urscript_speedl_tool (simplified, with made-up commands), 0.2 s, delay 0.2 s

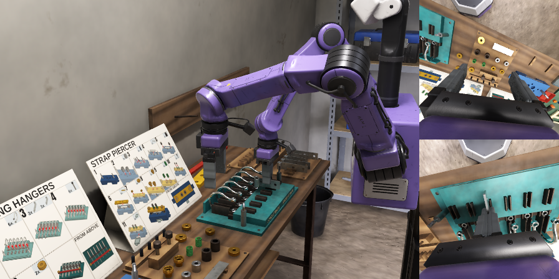R 189 675 1540, 0 100 0, -45 0 -89, 3. L 7 498 1167, 0 100 0, -26 0 -96, 94. Base. Camera 759, -1 32 95, 100 2 0

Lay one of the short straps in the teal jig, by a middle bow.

right: speedl(in_tool([-0.001, 0.001, 0.038, 0.00, 0.00, 0.00]), a=5)
right: rq_move(255)
left: speedl(in_tool([0.000, 0.000, 0.000, 0.00, 0.00, 0.00]), a=5)
left: rq_move(0)
set_base([0.000, 0.000, 0.00])
